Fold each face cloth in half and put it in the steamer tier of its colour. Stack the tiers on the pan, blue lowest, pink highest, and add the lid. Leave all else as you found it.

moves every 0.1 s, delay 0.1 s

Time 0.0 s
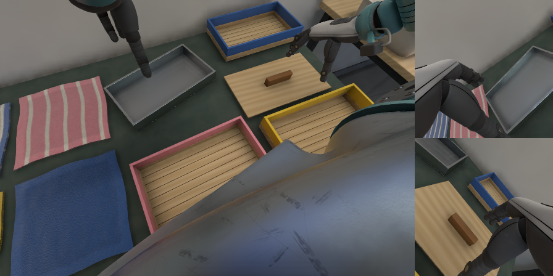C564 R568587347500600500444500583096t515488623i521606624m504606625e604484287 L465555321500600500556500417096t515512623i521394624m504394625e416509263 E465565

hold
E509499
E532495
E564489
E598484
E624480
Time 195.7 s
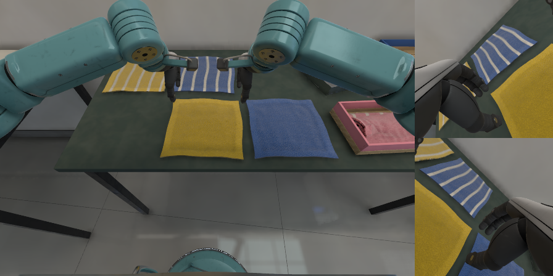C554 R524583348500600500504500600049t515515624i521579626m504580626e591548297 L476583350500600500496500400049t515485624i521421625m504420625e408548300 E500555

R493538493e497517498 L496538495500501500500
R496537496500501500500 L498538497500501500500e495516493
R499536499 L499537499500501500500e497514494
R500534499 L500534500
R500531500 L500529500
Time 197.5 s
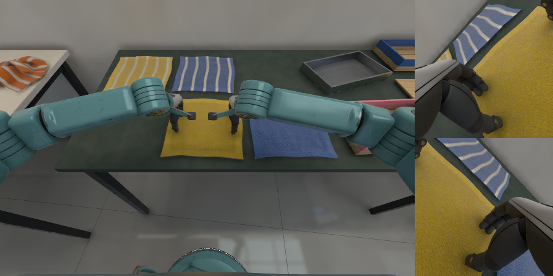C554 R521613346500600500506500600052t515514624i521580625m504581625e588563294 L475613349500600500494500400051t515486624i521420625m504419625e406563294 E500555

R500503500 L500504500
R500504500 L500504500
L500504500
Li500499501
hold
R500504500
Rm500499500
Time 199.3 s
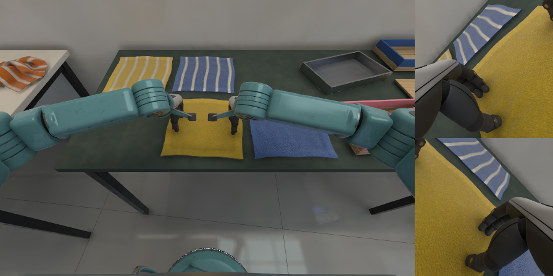C554 R521613346500600500506500600047t515513624i521574626m504577626e588564294 L475613349500600501494501400045t515484625i521424626m504424626e406564294 E500555

Ri500494500m500497500 Lt500495500m500506500
Ri500493499m500500499 Lt500494500m500501500
Ri500493499 Lm500501499
Ri500492499 Lt500494499i500499500
Ri500498499 Lt500493499
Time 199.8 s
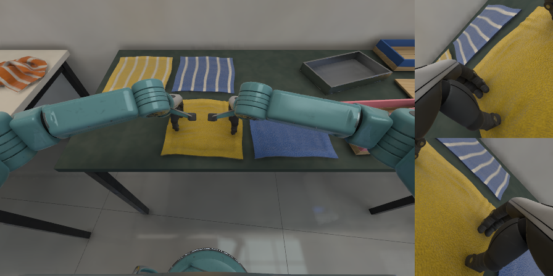C554 R521613346500600500506500600043t515513624i521569626m504575625e588564294 L475613349500600501494501400042t515481625i521425625m504425626e406564294 E500555

Rt501509499i500494498m500498500 Lt500497500m500501500
Rt501516498i500490497m500495499 Lt501492499i500504500m500503500
Rt502521497i500487497m500494499 Lt501486497i500508499m500505499
Rt502519497i500488497m500494499 Lt502480495i500512498m500508498
Rt501515497i500492498m500493499 Lt502482496i500511498m500508498
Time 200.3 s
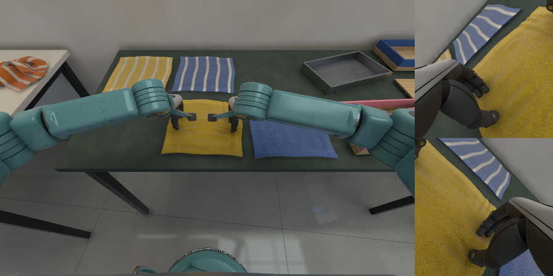C554 R521613346500600500506500600020t516528623i521557623m504571624e588564294 L475613349500600501494501400027t516470623i521430625m504426625e406564294 E500555

Rt501510498i500494499m500493499 Lt501488497i500509498m500508498
R500504499t500507498i500495499m500493499 Lt500493499i500507499m500506500
Rt500507498i499495499m500493499 L499504499t500496499i500507499m500505500
Ri499494499 Lt500496499i499507499m500505500
Rt500508498m501494499 Lt500495498i499507498m500505499
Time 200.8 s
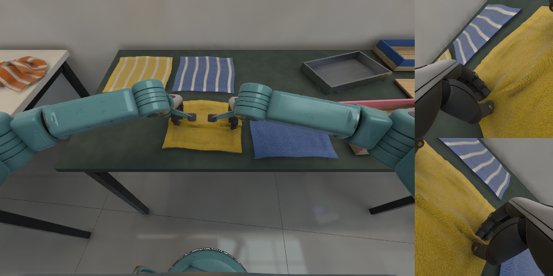C554 R521614346500600500506500600009t516534622i521553623m504564624e588564294 L475614349500600501494501400009t517459621i521436624m504434624e406564294 E500555

Rt501509498i500493498 L500505498i499507498m500505499
R501504499t501510498i500492498m500495500 Lt500494498i500507498
Rt501510497i500491497m500495499 Li500507499
Rt500511497m500496500 Lm500504500
Rt500512497i499490497m500496500 Lt500494498
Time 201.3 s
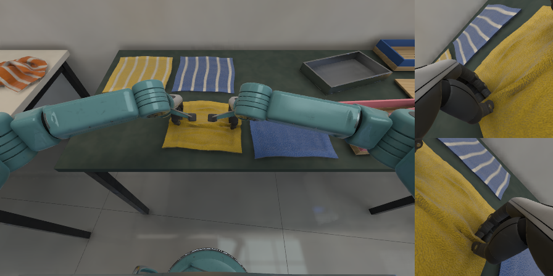C554 R521614346500600500506500600005t516535622i521552624m504558623e588564294 L475614349500600501494501400006t516459621i521438624m504437624e406564294 E500555

R500504499 Lt500493498i500508498
Rt500513496i499489496m500497499 L499505498m501504499
R501504499t501514495i499488496m500496499 Lt500492498
Rt501515495 Li500508498m500505499
L500504498
Rt501516495i499487495m500498500 Lt500492497i500509498
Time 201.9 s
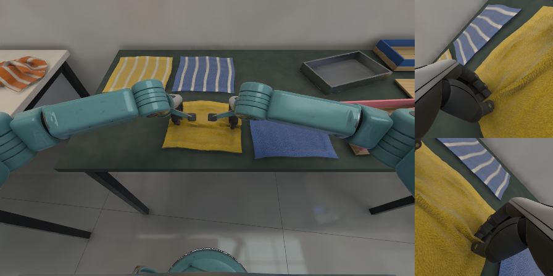C554 R521613346500600500506500600002t516534623i521550625m504553623e588564294 L475613349500600501494501400005t517458622i521438624m504439625e406564294 E500555

R500504498m500498500 Lt500491497i499510497m500505498
hold
Rt500518494i498487495m500498500
hold
Rt501518494i499486494m500498499 Lt501490496
Rt502519494i501485494m500497500 L499505499
Li500510497
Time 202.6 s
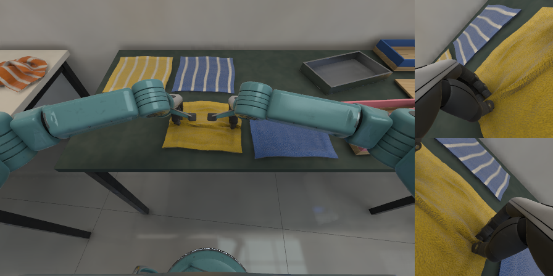C554 R521613346500600501506499600001t516534624i521549625m504551623e588564294 L475613349500600501494501400004t516458622i520439624m504439624e406564294 E500555

Rt500520493
R502505499m500498499
Lm501505499
hold
R502504499 L499504499
R502502499 L500502499m500505498
R502499499 L500499498
